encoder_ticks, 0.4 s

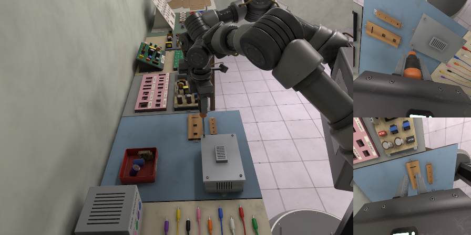R joints 120 15 -132 69 -69 39 36, 637 -248 171, 1 0 -100, -97 -25 -1, 20. L joints 134 -14 -133 76 -44 53 -147, 545 -32 217, 0 0 -100, -47 88 0, 29. Torso joints 627. Camera 360 726 782, 28 -74 -61, -95 -29 -10
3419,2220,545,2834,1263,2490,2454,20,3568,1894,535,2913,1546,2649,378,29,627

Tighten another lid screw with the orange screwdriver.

3418,2219,544,2832,1264,2491,2453,20,3543,1902,592,2881,1434,2634,646,0,627
